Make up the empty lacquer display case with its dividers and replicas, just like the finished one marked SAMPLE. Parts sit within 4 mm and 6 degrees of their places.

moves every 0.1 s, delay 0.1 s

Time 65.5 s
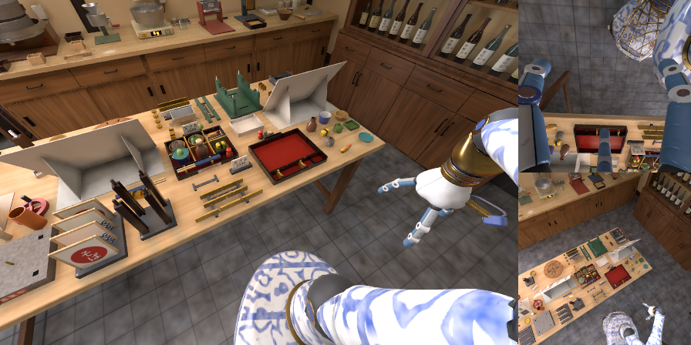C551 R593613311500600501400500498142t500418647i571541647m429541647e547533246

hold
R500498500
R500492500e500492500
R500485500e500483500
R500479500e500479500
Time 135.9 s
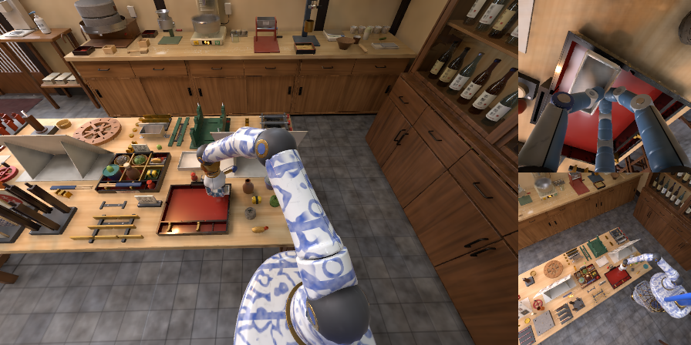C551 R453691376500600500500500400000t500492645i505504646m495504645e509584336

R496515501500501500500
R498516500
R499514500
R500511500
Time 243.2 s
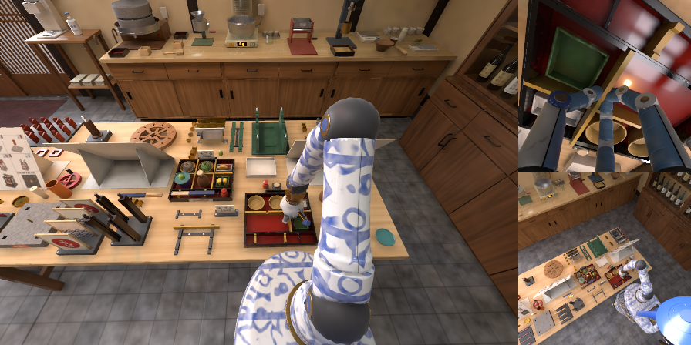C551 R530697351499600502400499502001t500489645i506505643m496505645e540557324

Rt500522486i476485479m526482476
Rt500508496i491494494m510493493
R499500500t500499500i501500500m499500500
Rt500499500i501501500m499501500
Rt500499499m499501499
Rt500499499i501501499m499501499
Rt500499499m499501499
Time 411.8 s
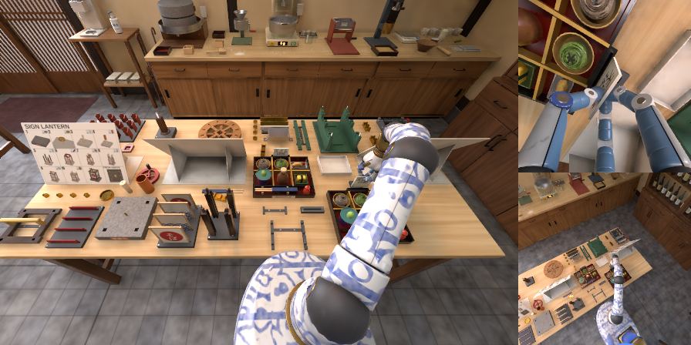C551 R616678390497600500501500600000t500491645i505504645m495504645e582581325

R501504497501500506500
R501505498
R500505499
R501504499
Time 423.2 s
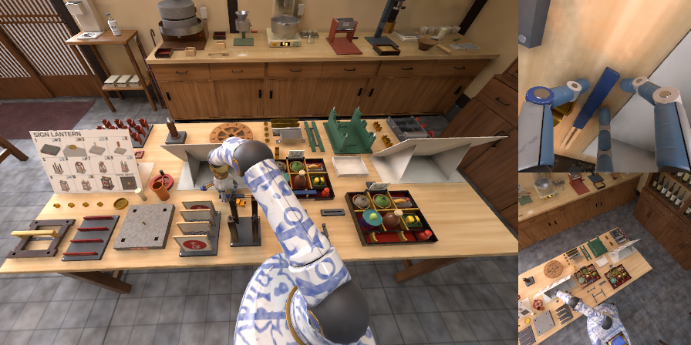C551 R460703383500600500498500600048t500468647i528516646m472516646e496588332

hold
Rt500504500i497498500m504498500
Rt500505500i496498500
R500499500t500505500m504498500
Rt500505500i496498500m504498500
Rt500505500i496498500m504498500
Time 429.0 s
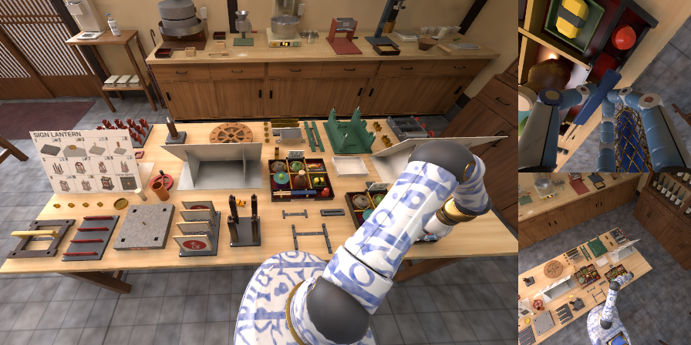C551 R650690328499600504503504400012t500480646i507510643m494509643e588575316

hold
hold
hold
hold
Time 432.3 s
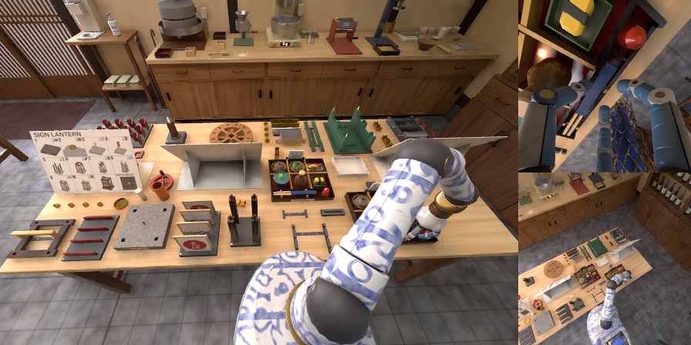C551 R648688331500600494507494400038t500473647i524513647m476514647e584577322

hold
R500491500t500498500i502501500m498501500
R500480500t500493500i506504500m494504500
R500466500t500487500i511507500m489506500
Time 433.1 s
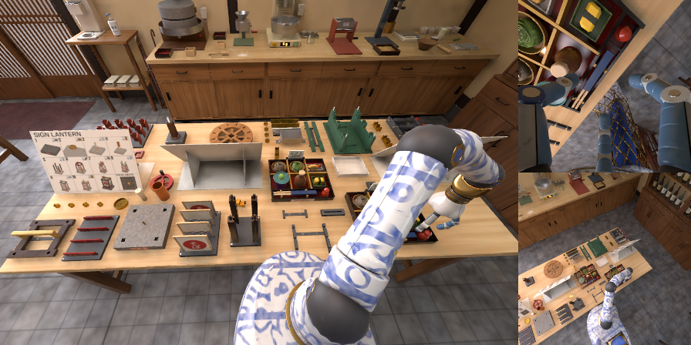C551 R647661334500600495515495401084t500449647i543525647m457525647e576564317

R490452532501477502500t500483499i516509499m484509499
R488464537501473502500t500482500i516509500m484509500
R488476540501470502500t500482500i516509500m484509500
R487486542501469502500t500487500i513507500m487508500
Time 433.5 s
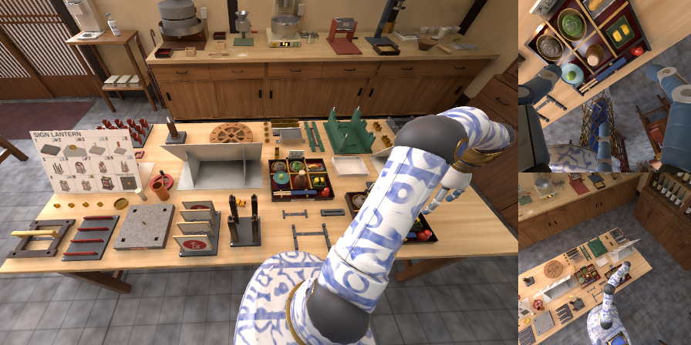C551 R642644350500600496552497415132t500425647i564537647m436537647e572560316

R487492542501469501500
R487496541502470501500t500497500
R487498540502470501500
R488500537502472501500
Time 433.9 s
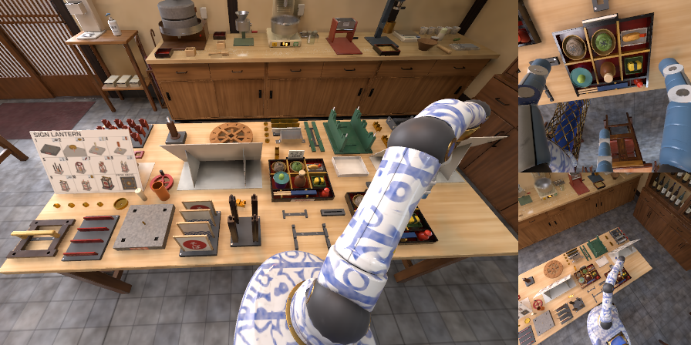C551 R636642368500600498586499449142t500418647i571541647m428541647e573565320

R489500533502476500500
R492500524502482500500
R495500515501488500500
R498500508
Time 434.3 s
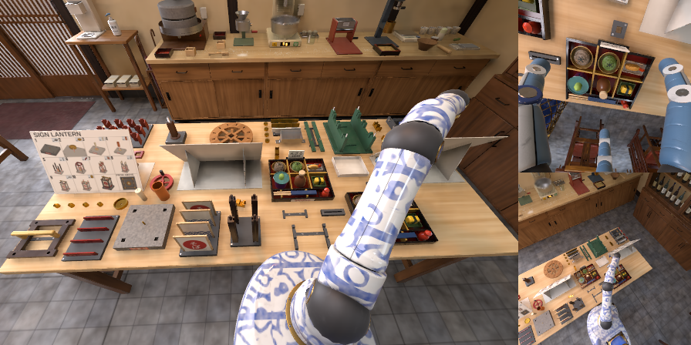C551 R632642379500600500597500476142t500418647i571541647m429541647e574569323

hold
hold
hold
hold
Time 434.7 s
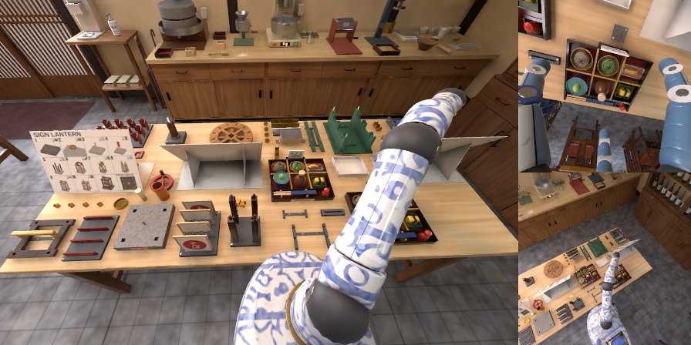C551 R632642380500600500597500476142t500418647i571541647m429541647e574570324

hold
hold
hold
hold
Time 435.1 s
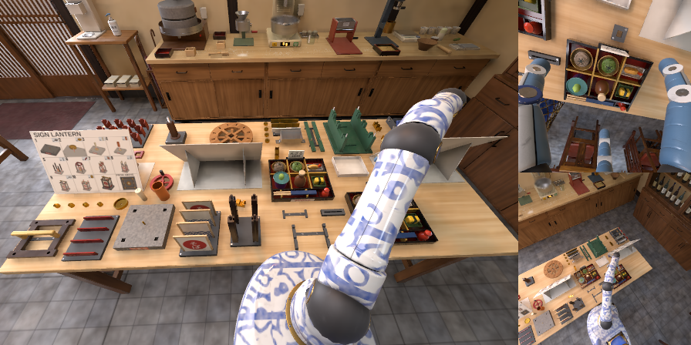C551 R632642380500600500597500476142t500418647i571541647m429541647e574570323

hold
hold
hold
hold
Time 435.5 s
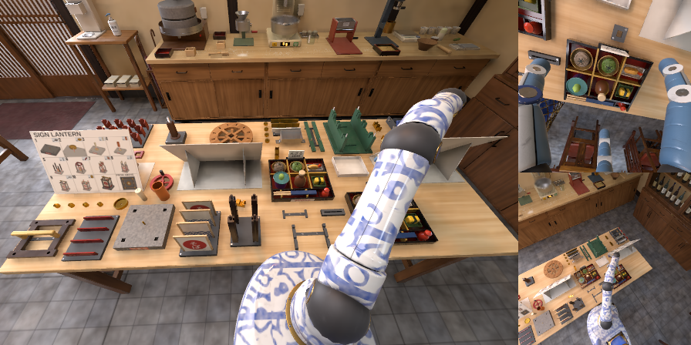C551 R632642380500600500597500476142t500418647i571541647m429541647e574570323

done
